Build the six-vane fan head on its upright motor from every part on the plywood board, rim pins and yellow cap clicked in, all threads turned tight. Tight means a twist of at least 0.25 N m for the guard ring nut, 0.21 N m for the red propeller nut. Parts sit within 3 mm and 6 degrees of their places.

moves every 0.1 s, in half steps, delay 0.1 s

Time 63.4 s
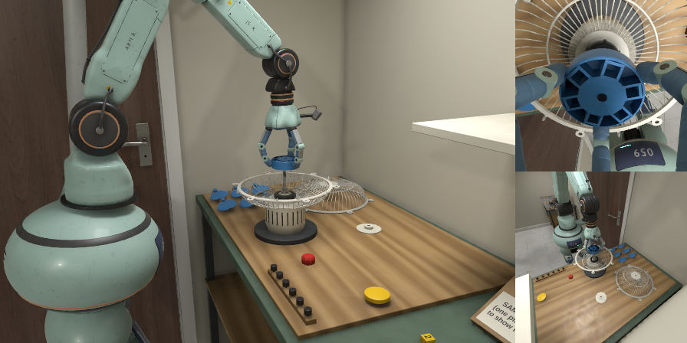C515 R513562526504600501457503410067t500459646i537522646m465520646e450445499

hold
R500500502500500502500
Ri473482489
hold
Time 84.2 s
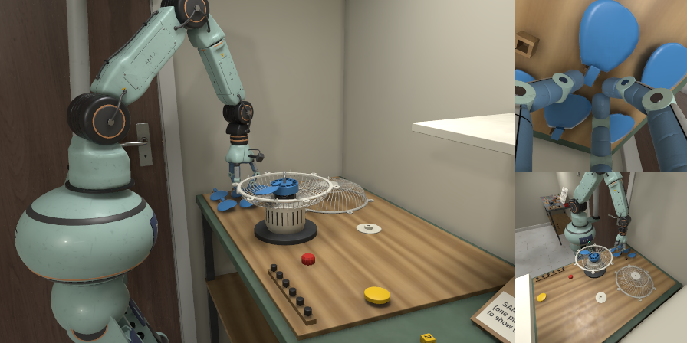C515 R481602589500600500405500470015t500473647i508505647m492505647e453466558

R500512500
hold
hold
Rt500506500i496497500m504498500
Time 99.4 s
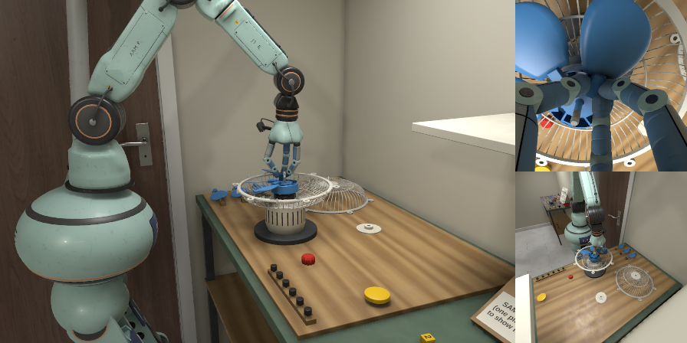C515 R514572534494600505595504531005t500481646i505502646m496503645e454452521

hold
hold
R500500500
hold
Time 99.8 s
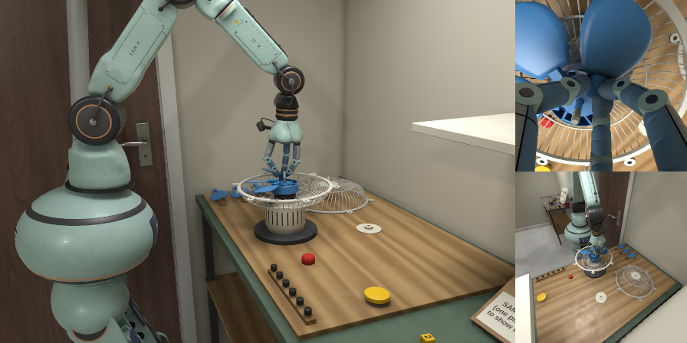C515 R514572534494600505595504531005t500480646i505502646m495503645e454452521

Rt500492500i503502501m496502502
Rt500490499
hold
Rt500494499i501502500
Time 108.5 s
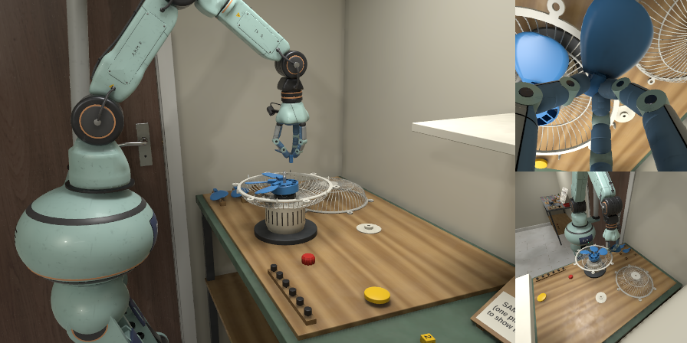C515 R523562548504600506600497498005t500480646i506502647m495503646e452451525

R489520417504596506500
R490524435502576504500
R491524456500550502500
R495518480500526502500
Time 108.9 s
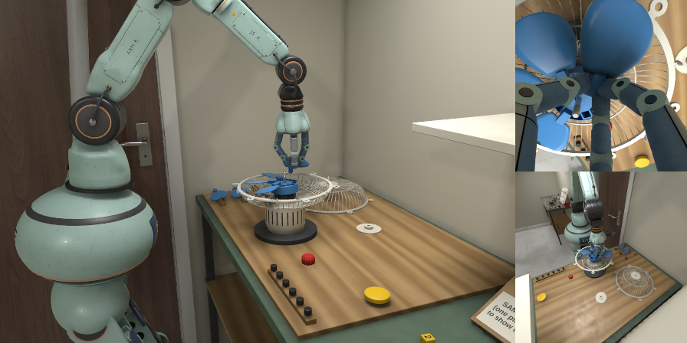C515 R521567532504600507579501438005t500480646i506502647m495503646e452450519

hold
R500500500
hold
R500500500t500518491i476487481m523487481
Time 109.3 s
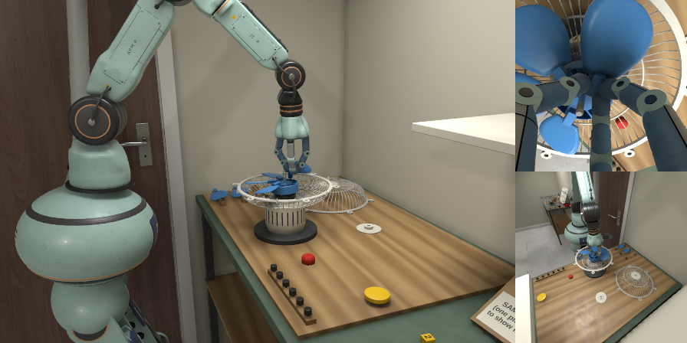C515 R520568530504600507574502433005t500480646i506502647m495503646e452451519

R500502498498498498500t500520490i474486479m525485479
R500506496m526485479
R500508498498500498500
R500510498i473486478
R500512500
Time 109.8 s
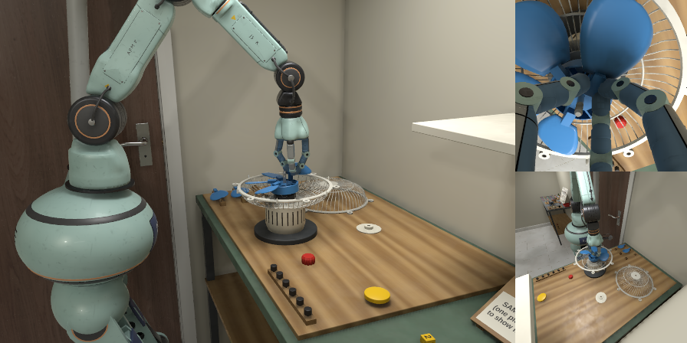C515 R520570530505600506574500433005t500480646i506502647m496502646e453451519

R500512500
R500512500
R498514500
R498514500
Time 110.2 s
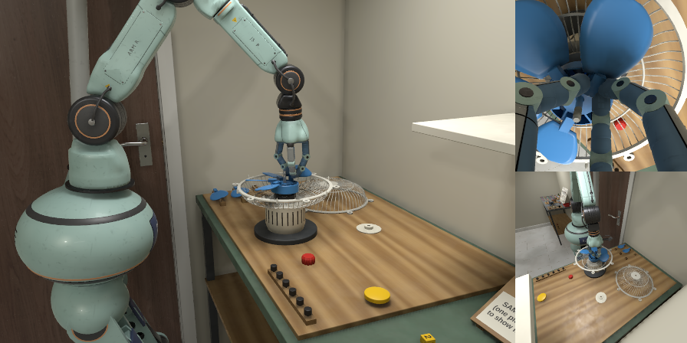C515 R521571530505600506574500433005t500480646i506502646m496502646e454452519

R500500500t500520490
hold
hold
R500500500
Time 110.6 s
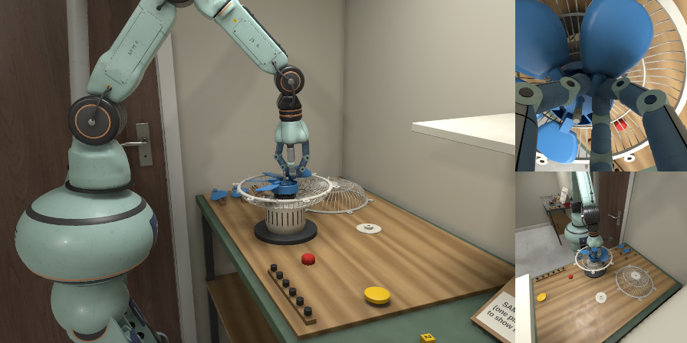C515 R521572530505600506574500433005t500480646i506502647m496503646e454452519

hold
hold
Rt500498499i494497495m506497495
Rt500490499i503503500m496502500
hold
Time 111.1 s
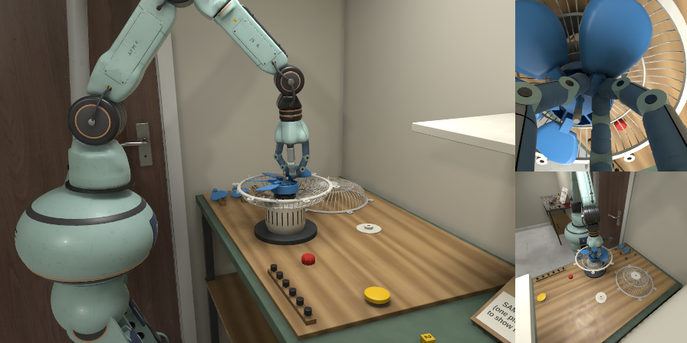C515 R521571530505600505574500433009t500476646i507502646m495503646e454452519

Rt500491499
Rt500499500
Rt500503501
Rt500505501
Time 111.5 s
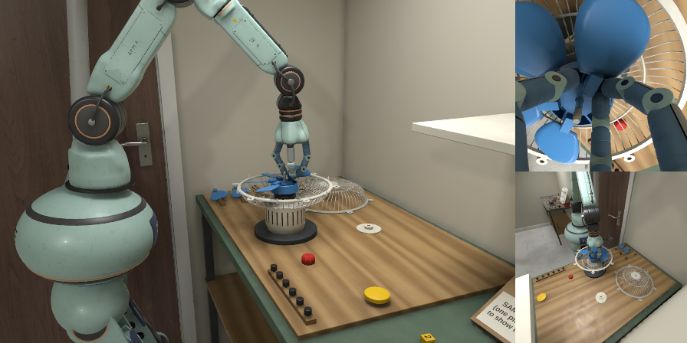C515 R521571530505600505574500433016t500471645i508505646m492504646e454452519

hold
hold
hold
R498492500
R500482498498500500500
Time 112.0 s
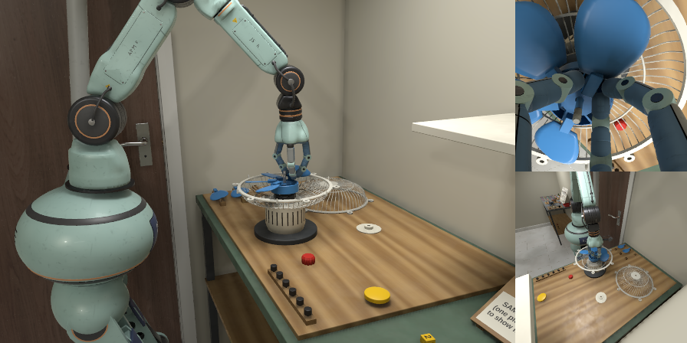C515 R521571530505600505574500433014t500474646i508505646m492504646e453451519

R506476496486496497500
R512474493478492493500t500500501
R512484495484494495500
R510498493
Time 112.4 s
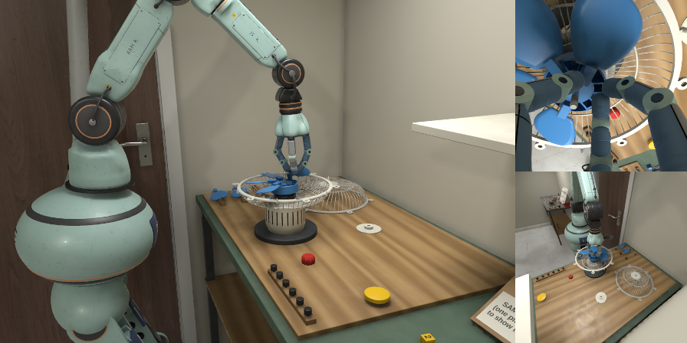C515 R522566529508600495577491436014t500474646i508505646m492504646e451450521

R506512496498500500500
R500520500
R498524502
R498526502t500498500
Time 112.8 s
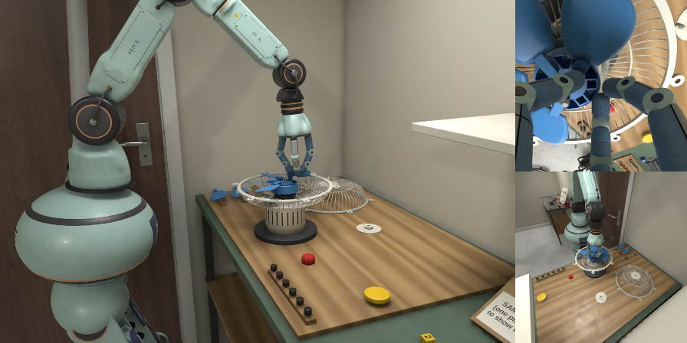C515 R523568528508599494577490436013t500476645i508505646m492504646e453451521

R502532502t500493502
R504536504t500487505
Rt500478509
Rt500474510
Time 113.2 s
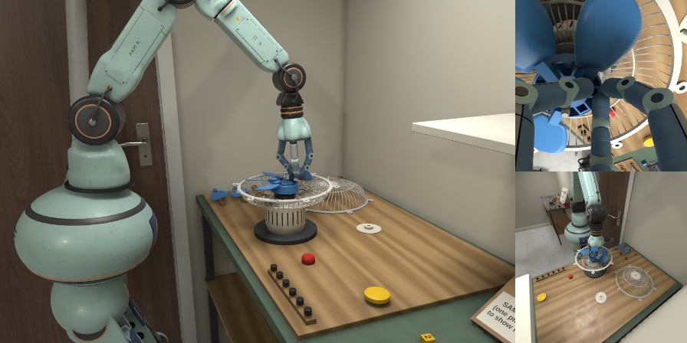C515 R523571529508600494577490436007t500485639i508505646m492504646e455452522

R500526500t500470510
Rt500467510
R500524500t500465510
R498508496498504500500t500464509
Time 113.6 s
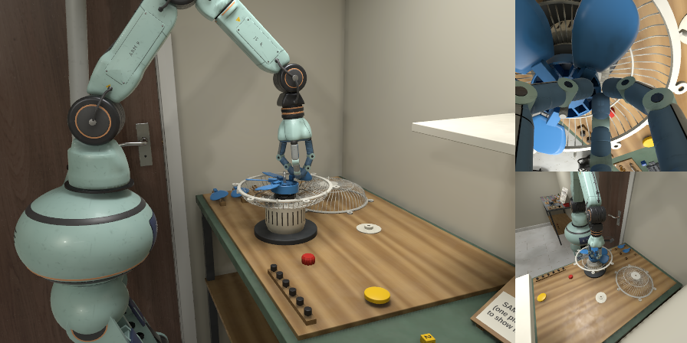C515 R524571528508600494577490437009t500482641i508505646m492504646e455452522

R496494494498508500500t500463509
R496480496t500469506
R500472498t500504501
R500478498t500521498
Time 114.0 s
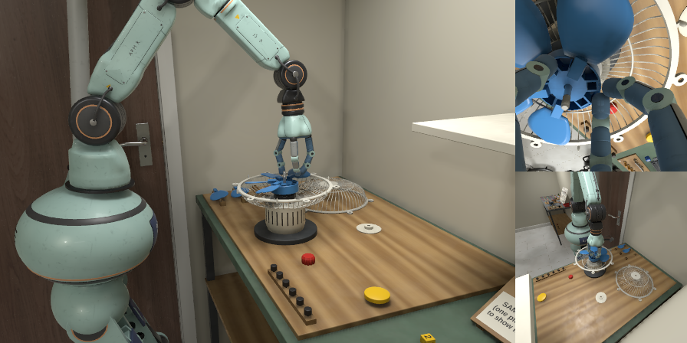C515 R523567528508599493575490434032t500447650i508505646m492504646e452451521

Rt500524497
Rt500516497
hold
R500500500
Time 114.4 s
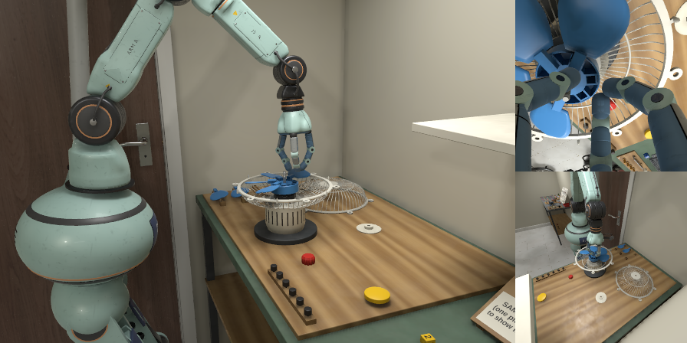C515 R523566527508599493574490434016t500472647i508505646m492504646e451450521

hold
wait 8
R498502502500494500500
R498506504500490500500
R498512504
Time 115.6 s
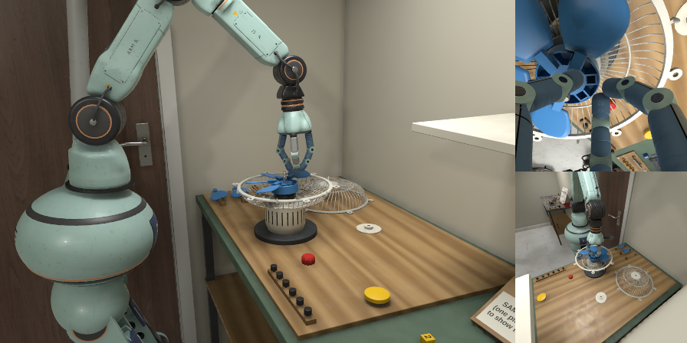C515 R523566528508599493576490436015t500473647i508505646m492504646e452450521

R498520504
R498524504
R500524504
R500524504
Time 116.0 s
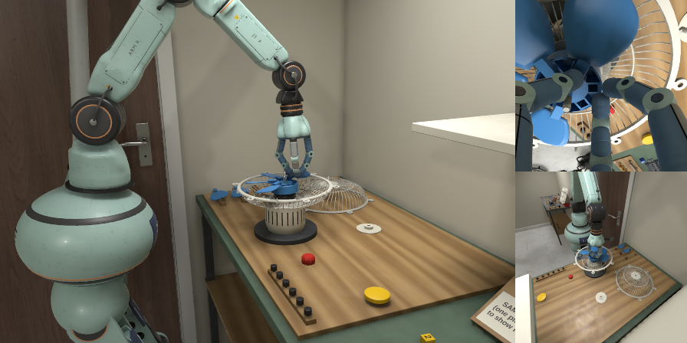C515 R523570529508599494577490437014t500475646i508505646m492504646e454452522

R502530504t500498501
R504528502t500494503
R506520500500500498500t500490505
Rt500485507
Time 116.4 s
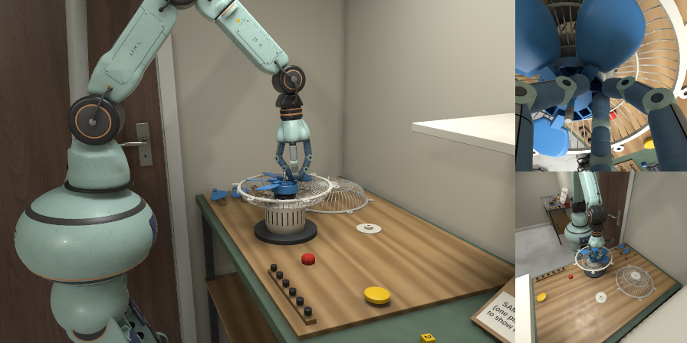C515 R522572529507600494577491437011t500479643i508505646m492504646e455453522

Rt500481508
R506518498t500478508
R506506496498506498500t500476507
R504492494498508498500t500476506
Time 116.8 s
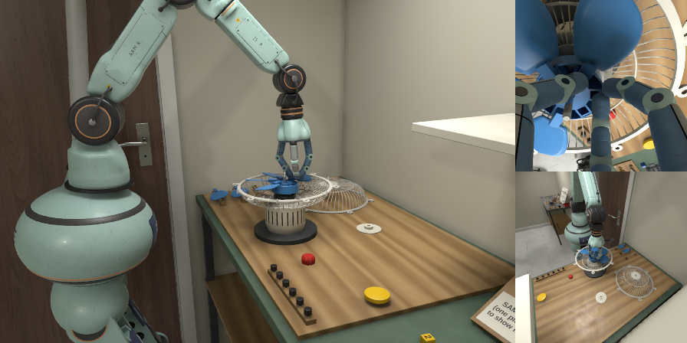C515 R523571529507600495577491437013t500475647i508505646m492504646e454452522

R498476502498498498500t500480503
R491458517498480498500t500505498
R473460544496444502500t500516496
R460470569494414506500t500516496
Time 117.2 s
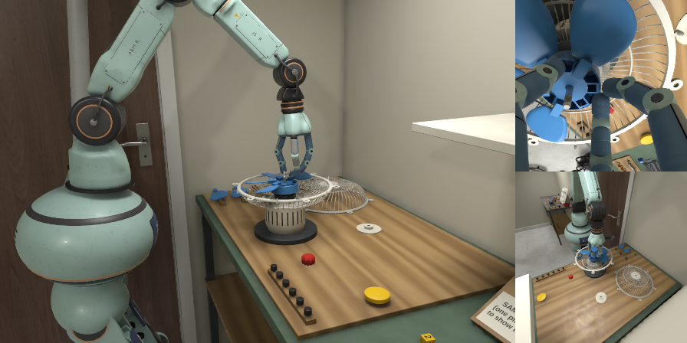C515 R522565531508600494583490445024t500459650i508505646m492504646e449449523

R457482581495398508500t500510497
R455494581495394508500
R453506581497392508500t500503499
R455518579497394508500
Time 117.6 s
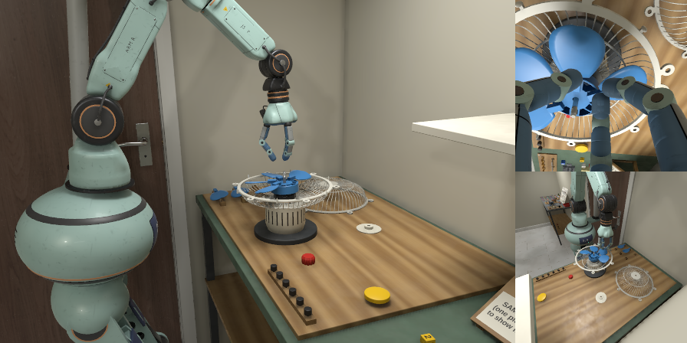C515 R512562548507600495598494519015t500472647i508505646m492504646e444447528

R455530579497392508500t500501500
R455536579497390508500
R457538577499392508500
R455542579499392508500
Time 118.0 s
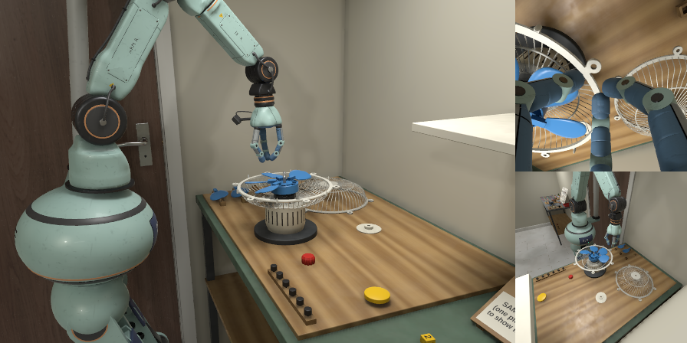C515 R502568565505600496554501584014t500474647i508505646m492504646e444449536

R457546577498394506500
R455548577498392506500
R455546577500392506500
R455546577500392506500
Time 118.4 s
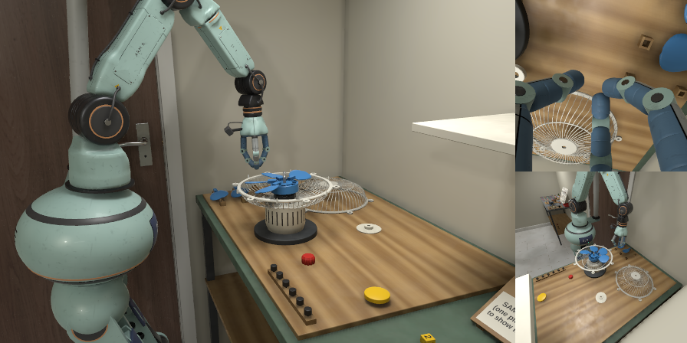C515 R492578582503600497477504597014t500474647i508505646m492504646e446454546

R455548577502390504500
R457548577502390504500
R455548577502390504500
R457548577502392504500
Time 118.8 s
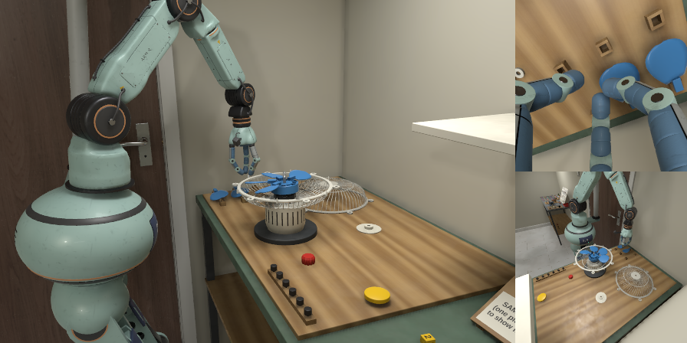C515 R482589599502600499413502549014t500474647i508505646m492504646e446461558

R456548573502396504500
R460550569502404502500
R475554546502434500500
R487554521502468500500
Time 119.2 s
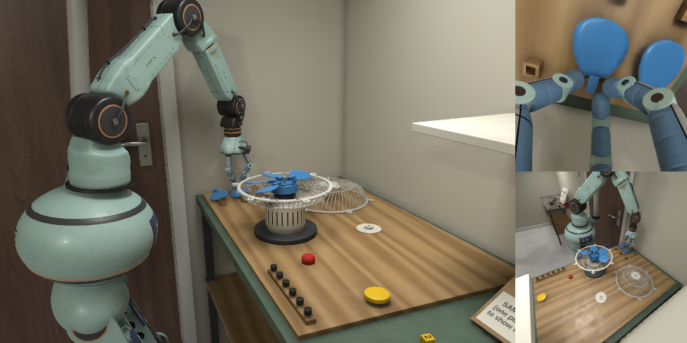C515 R474599615500600500403500478014t500474647i508505646m492504646e446470570

R496534506502488502500
hold
R500500498
hold
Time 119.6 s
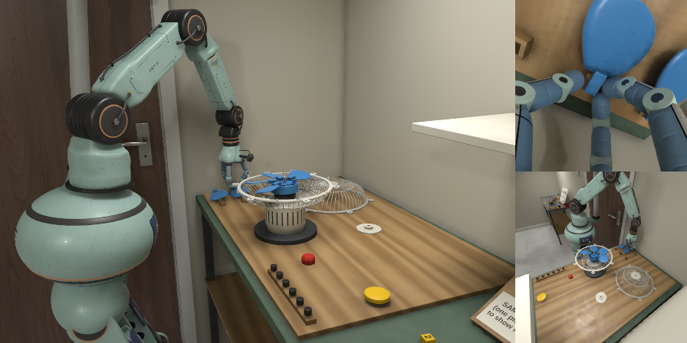C515 R473605616500600501405500469015t500474647i508505646m492505646e447473572

Rt500505500i496497500m504498500
hold
Rt500505500i496497500m504498500
Rt500501500i498499499m502499499
